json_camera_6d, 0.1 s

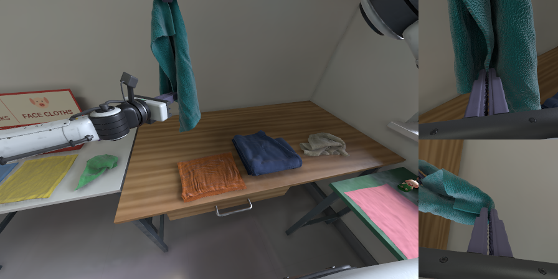R -103 -353 334, -28 -8 96, -19 -97 -14, 4. L -130 -162 516, 34 -49 80, 94 23 -25, 3. Base. Head -12 42. Camera 1368, 0 -74 -67
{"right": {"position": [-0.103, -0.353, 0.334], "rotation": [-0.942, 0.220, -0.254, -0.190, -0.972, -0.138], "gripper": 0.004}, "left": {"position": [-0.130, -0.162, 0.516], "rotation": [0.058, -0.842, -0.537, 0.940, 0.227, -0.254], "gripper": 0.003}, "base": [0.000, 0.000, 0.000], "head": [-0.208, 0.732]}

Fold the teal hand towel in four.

{"right": {"position": [-0.100, -0.353, 0.334], "rotation": [-0.941, 0.223, -0.254, -0.193, -0.971, -0.139], "gripper": 0.001}, "left": {"position": [-0.136, -0.163, 0.510], "rotation": [0.083, -0.845, -0.528, 0.940, 0.243, -0.240], "gripper": 0.006}, "base": [0.000, 0.000, 0.000], "head": [-0.206, 0.731]}
